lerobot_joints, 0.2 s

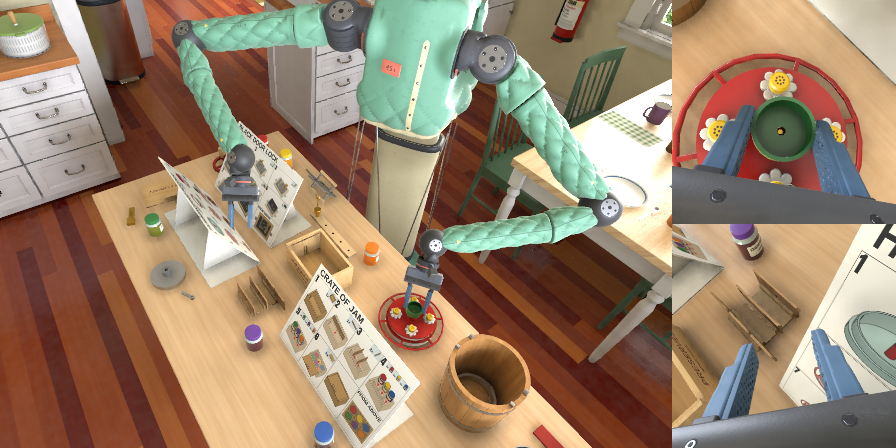R joints 61 74 -93 125 29 -37 -127, 653 -327 998, 61 29 -74, 42 -91 0, 46. L joints 28 57 -69 121 5 -67 -100, 620 269 874, 65 6 -76, 8 -100 0, 49. Torso joints 889. Base. Camera 1440 302 2053, -64 -25 -73, -41 91 5
{"right_j1.pos": 60.6, "right_j2.pos": 73.7, "right_j3.pos": -93.0, "right_j4.pos": 124.8, "right_j5.pos": 28.9, "right_j6.pos": -36.9, "right_j7.pos": -126.6, "right_grip.pos": 41, "left_j1.pos": 27.9, "left_j2.pos": 56.9, "left_j3.pos": -69.1, "left_j4.pos": 121.4, "left_j5.pos": 4.6, "left_j6.pos": -66.9, "left_j7.pos": -99.8, "left_grip.pos": 44, "t1.pos": 888.6, "forward.pos": 0.0, "left.pos": 0.0, "turn_left.pos": 0.0}

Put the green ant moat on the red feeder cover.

{"right_j1.pos": 60.6, "right_j2.pos": 73.7, "right_j3.pos": -93.1, "right_j4.pos": 124.8, "right_j5.pos": 28.9, "right_j6.pos": -36.9, "right_j7.pos": -126.6, "right_grip.pos": 41, "left_j1.pos": 27.7, "left_j2.pos": 56.8, "left_j3.pos": -69.2, "left_j4.pos": 120.9, "left_j5.pos": 4.2, "left_j6.pos": -66.5, "left_j7.pos": -99.6, "left_grip.pos": 35, "t1.pos": 888.6, "forward.pos": 0.1, "left.pos": 0.1, "turn_left.pos": 0.0}
